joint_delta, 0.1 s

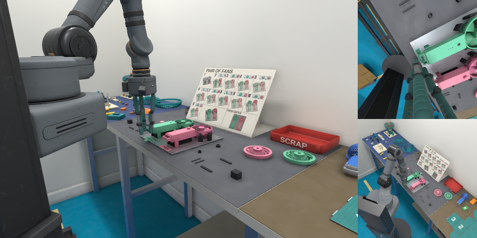R joints -25 39 31 141 -4 10 -91, 440 6 55, 0 0 -100, 97 -26 0, 28. Torso joints 770. Base. Camera -266 -448 319, 88 39 -26, 40 -92 -3

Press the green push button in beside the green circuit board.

R462555534483513479481500 B500500500
